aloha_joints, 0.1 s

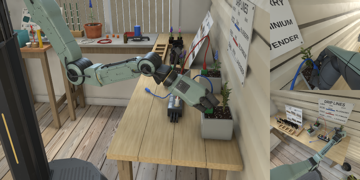R joints 36 23 87 8 -53 53, 721 -369 933, 71 22 -67, 29 -96 -1, 1, tips 23 41 128, 25 69 130, 8 53 81, -13 49 72. Torso joints 640. Base. Camera 383 -1158 1385, 7 90 -43, 99 -10 -5
[0.620, 0.402, 1.511, 0.135, -0.924, 0.932, 0.01, 0.023, 0.041, 0.128, 0.025, 0.069, 0.130, 0.008, 0.053, 0.081, -0.013, 0.049, 0.072, 0.640, 0.000, 0.000, 0.000]

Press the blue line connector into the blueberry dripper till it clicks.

[0.621, 0.402, 1.509, 0.137, -0.922, 0.929, 0.00, 0.025, 0.062, 0.116, 0.028, 0.049, 0.118, 0.008, 0.053, 0.077, -0.014, 0.050, 0.069, 0.640, 0.000, 0.000, -0.001]
